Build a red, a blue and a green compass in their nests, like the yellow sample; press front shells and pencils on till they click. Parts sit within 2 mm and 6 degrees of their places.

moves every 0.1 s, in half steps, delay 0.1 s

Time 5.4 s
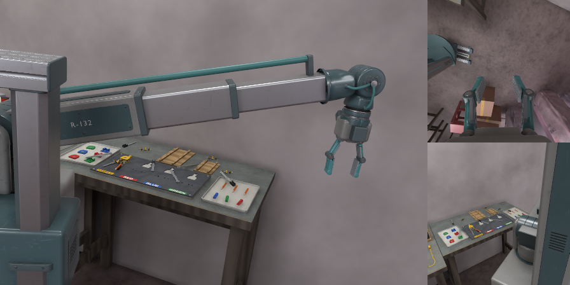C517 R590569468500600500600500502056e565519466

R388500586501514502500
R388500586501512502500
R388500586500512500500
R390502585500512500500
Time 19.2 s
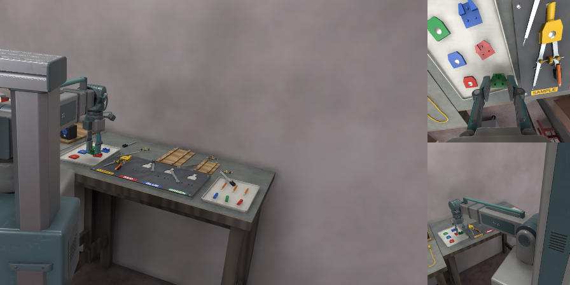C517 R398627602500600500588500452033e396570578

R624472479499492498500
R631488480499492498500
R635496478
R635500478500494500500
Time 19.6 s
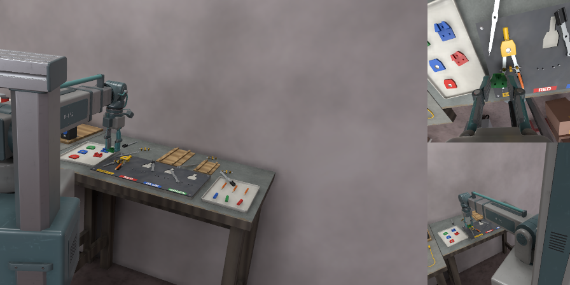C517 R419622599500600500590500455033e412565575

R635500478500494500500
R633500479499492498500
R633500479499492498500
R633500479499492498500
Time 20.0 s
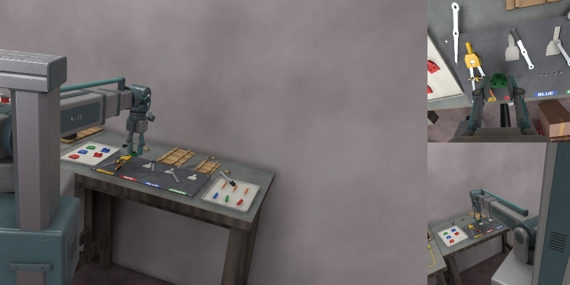C517 R442622595500600500591500459033e432565572

R635500478
R635500478499494498500
R635500478501494497500
R633500479502492499500
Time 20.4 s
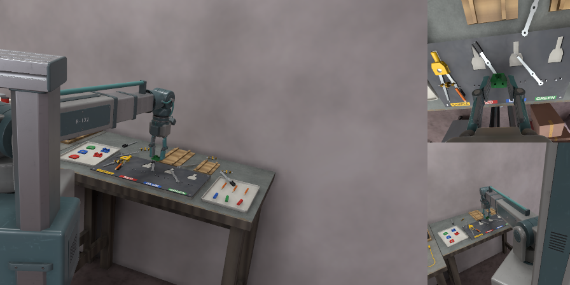C517 R465622592500600500593500462033e451565570

R633500479500492500500
R627508480500494500500
R618520480499494498500
R593536485
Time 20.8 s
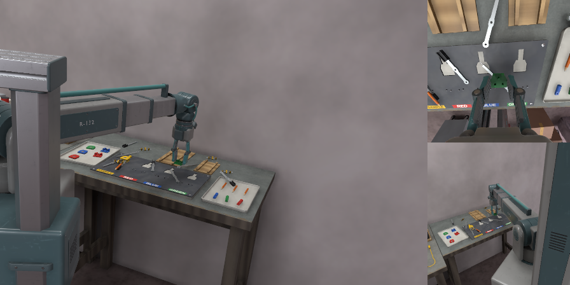C517 R487623588499600500594501466033e471565568

R567546489
R538546494
R519538496
R504524500500498500500
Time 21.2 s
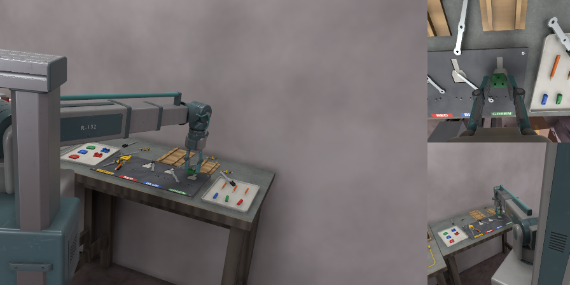C517 R499630586500600500595500468033e483571567

R500514500
hold
hold
hold
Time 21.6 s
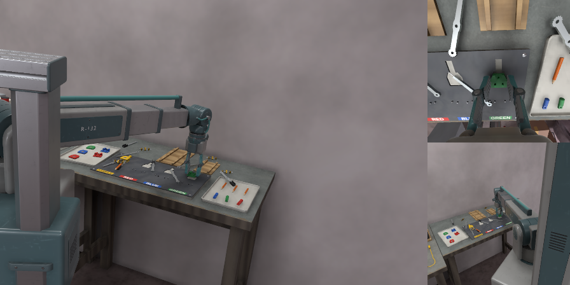C517 R499633586500600500595500469033e483574567

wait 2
R500506500500502500500
R502514499
R502516499
R502514499
R500508500
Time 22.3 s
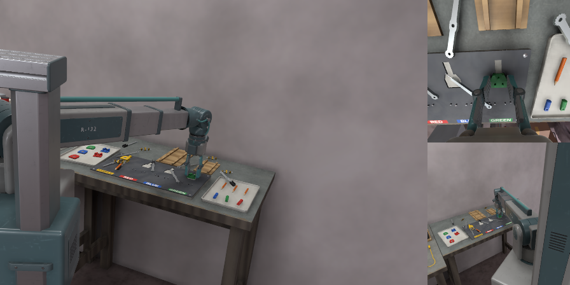C517 R499635586500600500595500468033e483575567

R500506500
R500504500
hold
hold
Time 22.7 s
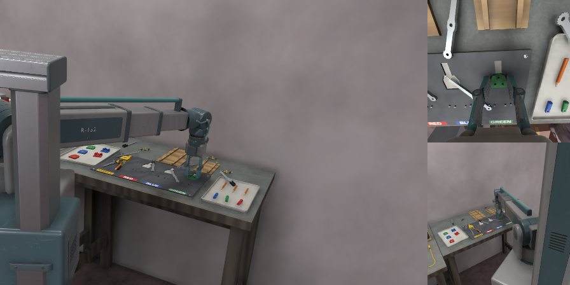C517 R499636586500600500595500468033e483576567

R500500500500500500510
R500500500500500500508
hold
R500498500
hold
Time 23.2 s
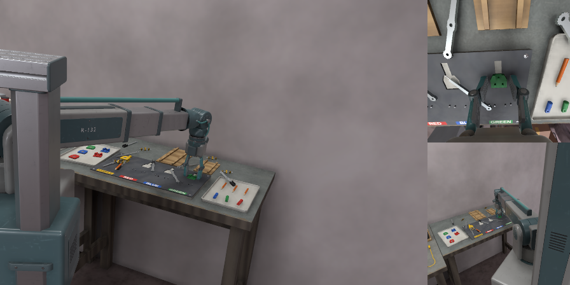C517 R499636586500600500595500468041e483576567

hold
hold
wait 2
R500492500
R503484498
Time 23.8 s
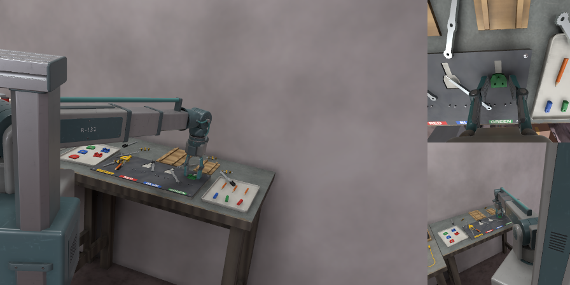C517 R499635586500600500595500468041e483576567

R518476483500498500500
R536472463500494500480
R561480437500492500500
R578490418500488500500
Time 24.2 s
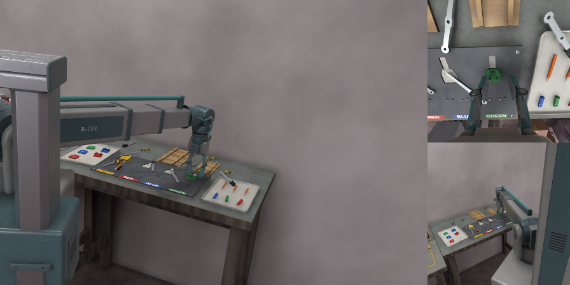C517 R503631582500600500595500470037e485573565

R590498409500486500500
R595500404500486500500
R593500405500486500500
R587500411499486498500
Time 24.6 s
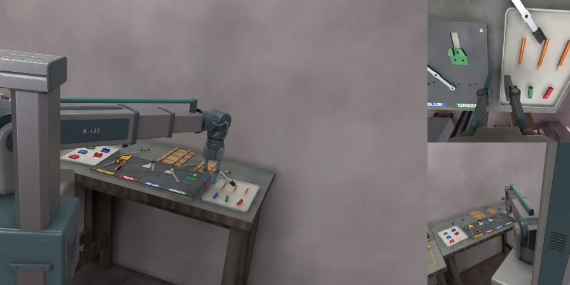C517 R518631567500600500597500477021e498572552

R575502422499488498500
R562506436499490498500
R542512457
R524518474
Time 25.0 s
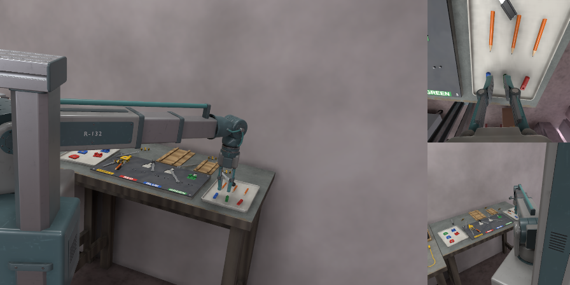C517 R530631554500600500599500484021e509572540

R512516489
hold
R502504499
hold
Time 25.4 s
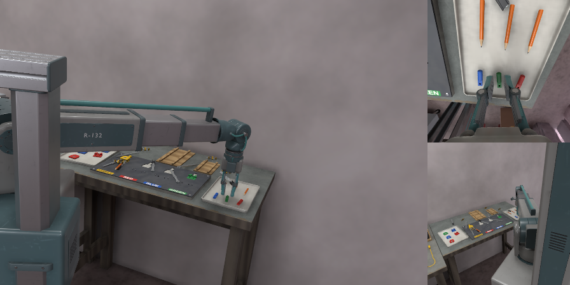C517 R532633552500600500599500484021e512575537

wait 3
R500508500
R500518500
R502522499
R502520499
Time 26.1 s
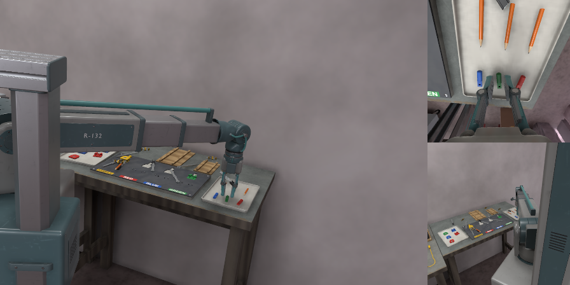C517 R532635552500600500599500484021e512576537

R500512500
hold
hold
R500502500500500500487
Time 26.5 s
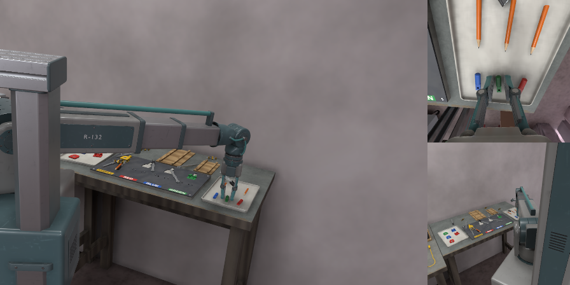C517 R533637552500600500599500484021e512578537

hold
hold
hold
hold
hold
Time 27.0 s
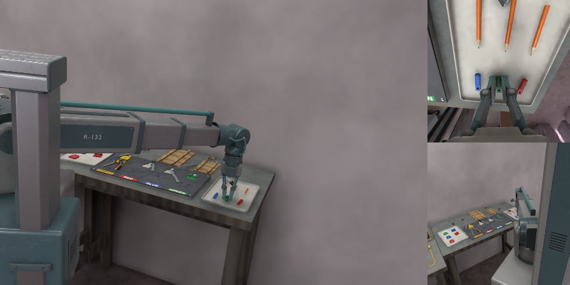C517 R533638552500600500599500484011e512578537

hold
R500500500500500500497
hold
hold
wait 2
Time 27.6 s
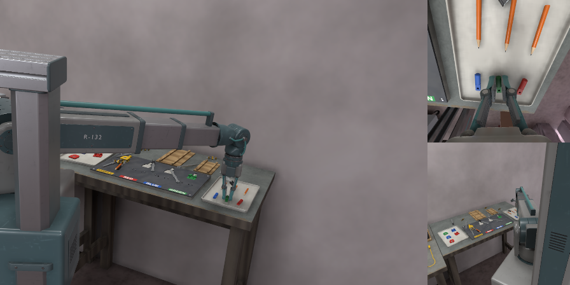C517 R533638552500600500599500484010e512578537

hold
R500492500
R498484501
R493466508
R482454522500502500500
R464456549500506500500
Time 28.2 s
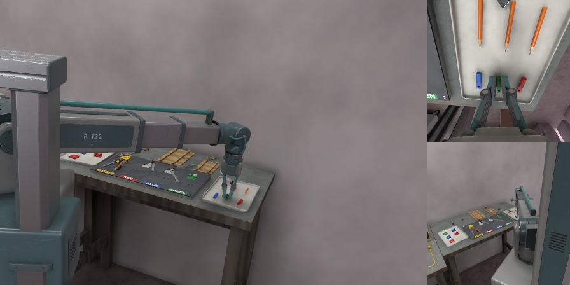C517 R532635552500600500599500484010e512576538

R444470574500510500500
R429488592500512500500
R422496601500512500500
R421500603500512500500
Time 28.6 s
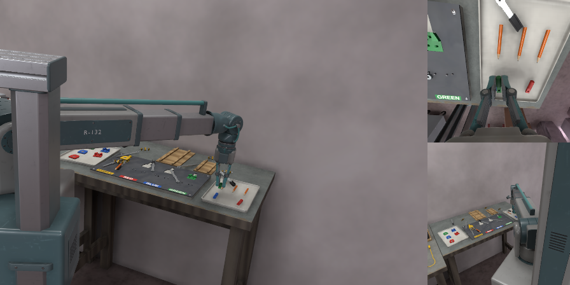C517 R524629563501600500598499480010e505571547

R423500602501512502500
R425500599501512502500
R430500591501512502500
R441506578500510500500
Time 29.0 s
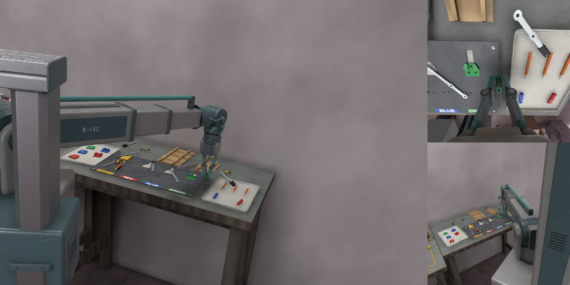C517 R511629580500600500596500473010e494571562

R451512563500508500500
R468518541
R482520522
R493518508
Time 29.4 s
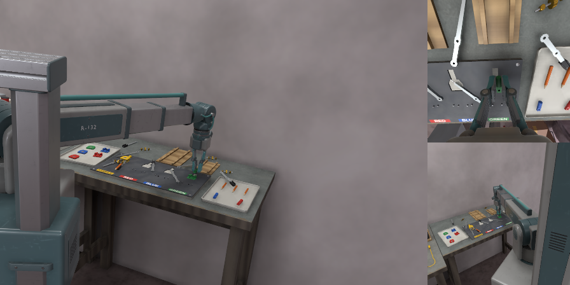C517 R502631592500600499595499468010e486572572

hold
R500506500
R500502500
hold
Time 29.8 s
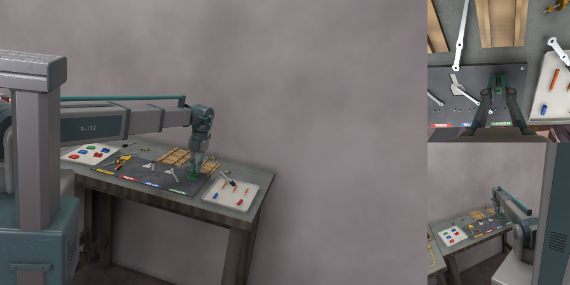C517 R501633593500600499595500468010e486574573

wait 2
R500504500502500499500
R500506500503498501500
R500508500
R500508500
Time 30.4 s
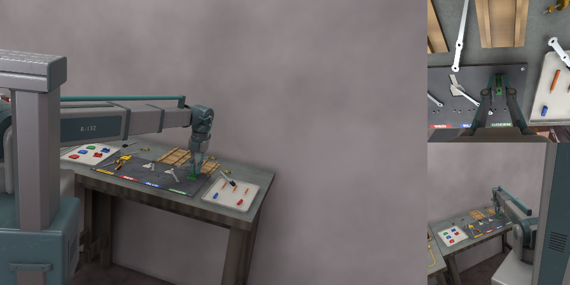C517 R501634593500600500595500468010e486575573

R501508502
R501508502
R500506500
R500506500
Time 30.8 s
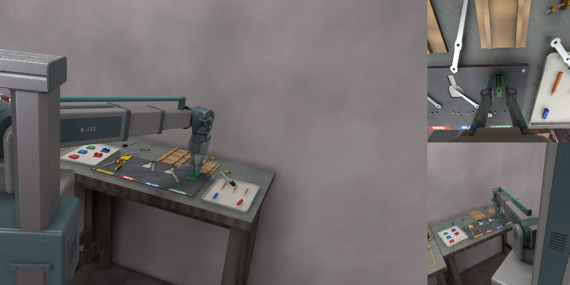C517 R501635593500600501595500469010e486576573

hold
hold
R500500500500500500508
hold
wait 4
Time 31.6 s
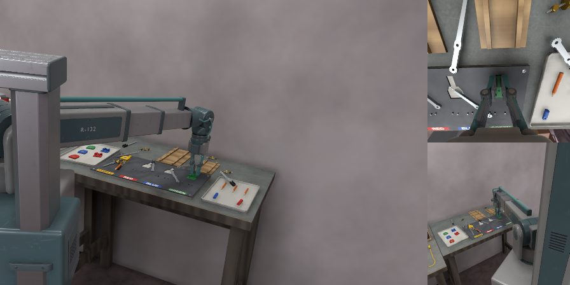C517 R501636593500600501595500469010e486577573

hold
hold
R500500500
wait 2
R500492500
R500484500500504500500
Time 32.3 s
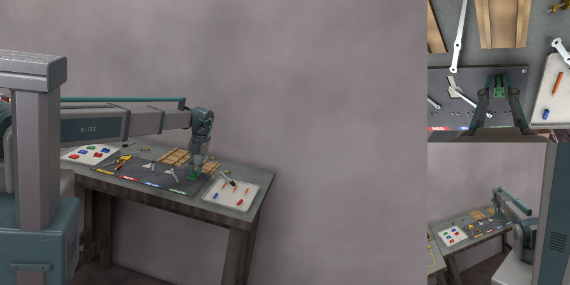C517 R501635593500600501595500469018e486576573

R496476498500518500500
R490474494500538500500
R482480489500560500500
R478486485500576500500
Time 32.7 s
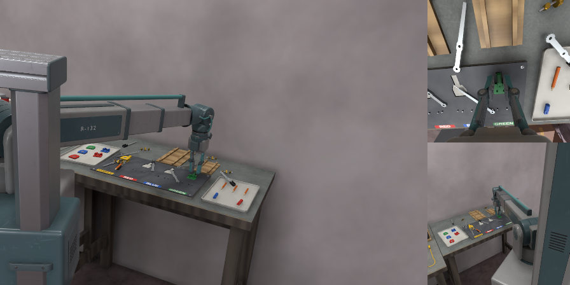C517 R501632592500600501592500460018e485574572

R477492483500586500500
R477494483500590500500
R477496483500590500500
R475498484500590500500
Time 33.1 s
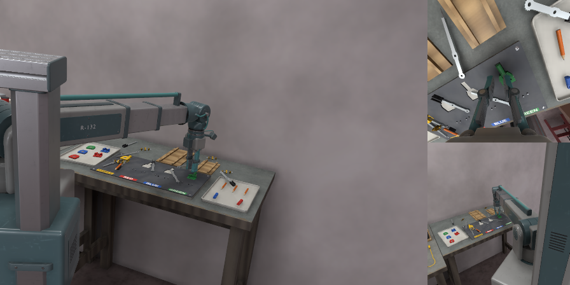C517 R497630590501600501564500423018e481572570

R475500484500590500500
R475500484500592500500
R477500483500592500500
R477500483501592502500
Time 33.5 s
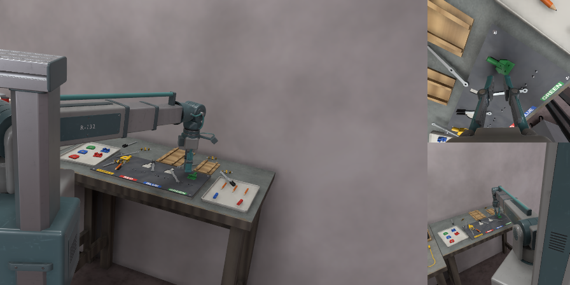C517 R493630587501600500516500401018e477572567

R477500483501590502500
R475500484501590502500
R475500484500590500500
R475502484500590500500
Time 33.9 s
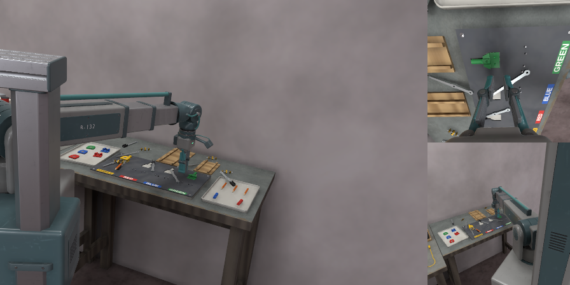C517 R489630584500600500463501407018e474572564

R478502485500588500500
R479502484500584500500
R481504488500574500500
R484506488500562500500
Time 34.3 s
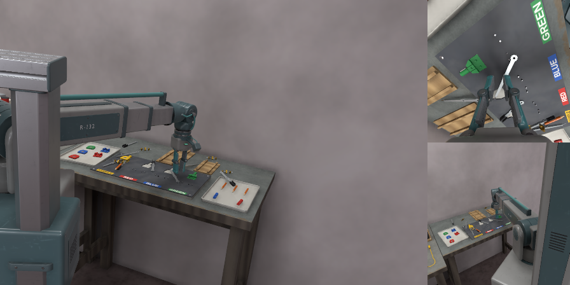C517 R485630582501600500422501438018e470572562

R489508493501544502500
R493510495501528502500
R496508498500514500500
R497506499500508500500
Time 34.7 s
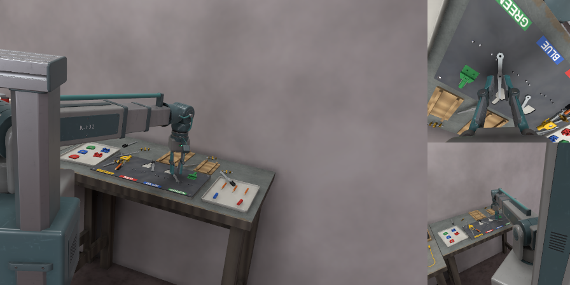C517 R482631580500600500407500464018e468573560

hold
hold
hold
hold
hold
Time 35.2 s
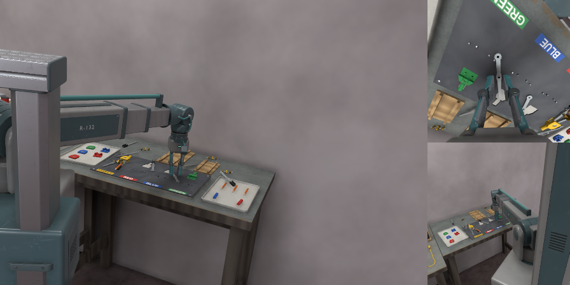C517 R482632580500600500406500467018e468573560

R501508497
R501516497
R501520497
R500518500
hold
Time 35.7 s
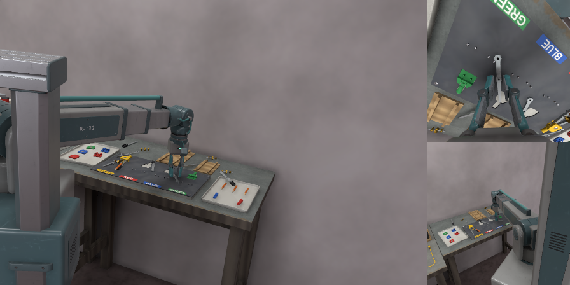C517 R482634580500600500406500467018e468575559

hold
hold
R499500498498500501490
hold
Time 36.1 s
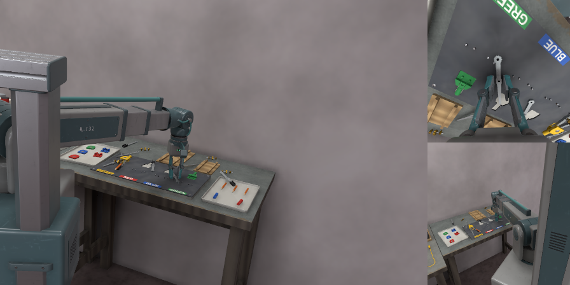C517 R482635580500600500406500467018e468576559

R500500500
hold
hold
hold
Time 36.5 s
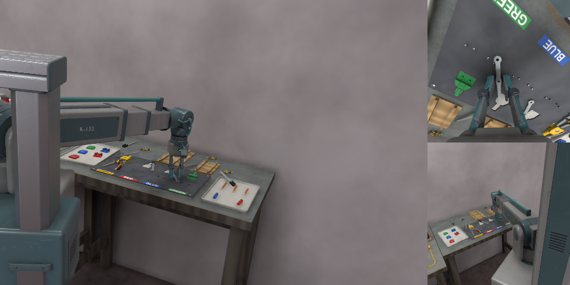C517 R482635580500600500406500467015e468576560

hold
hold
R500500500502500499497
hold
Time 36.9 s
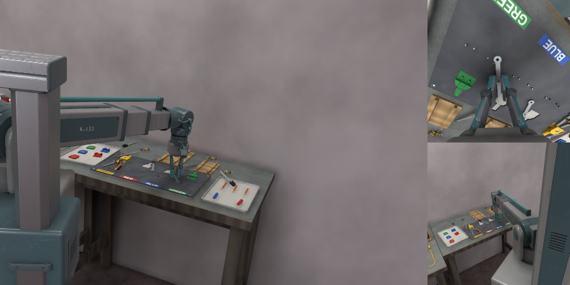C517 R482635580500600500406500467010e468576560

hold
hold
R500494500
R500486500500498500500
R502478499500482500500
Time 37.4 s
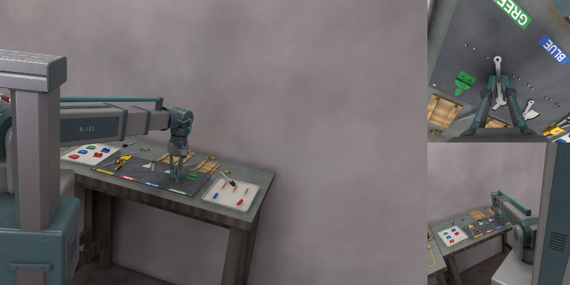C517 R482635580500600500406500467010e468576559

R505474497500462500500
R509476495500440500500
R510482494500422500500
R511488491498412501500
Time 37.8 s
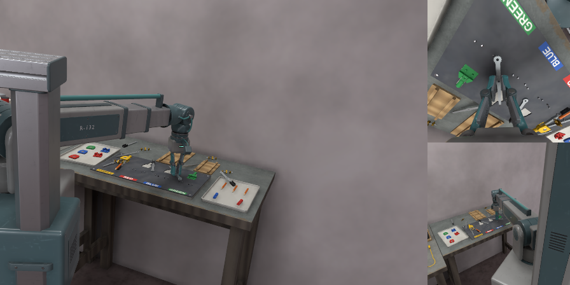C517 R483631580500600500413500451010e468573559

R512494493498408501500
R512496493500406500500
R512498493500406500500
R512498493500406500500
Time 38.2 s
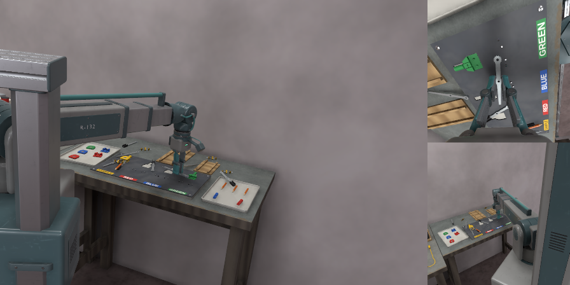C517 R485630578500600500450500414010e470571558

R512498493500406500500
R512500493500406500500
R512500493500406500500
R514502492500406500500
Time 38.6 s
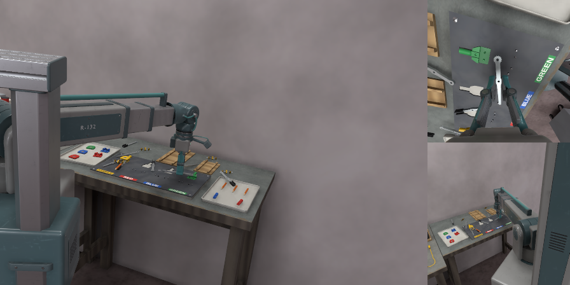C517 R487630577500600500503500400010e472571557

R514502492500408500500
R512504493500410500500
R510506494500414500500
R509508495500424500500
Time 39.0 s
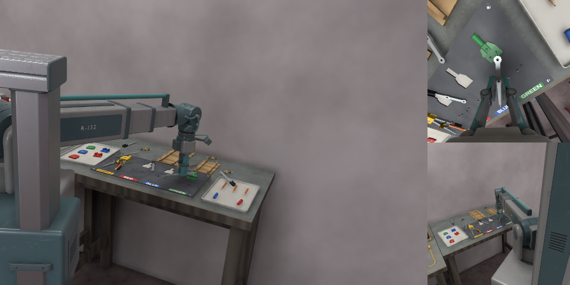C517 R489630576500600500554500416010e474571556

R509510495500436500500
R504512495500454500500
R502514496500470500500
R502510499500484500500
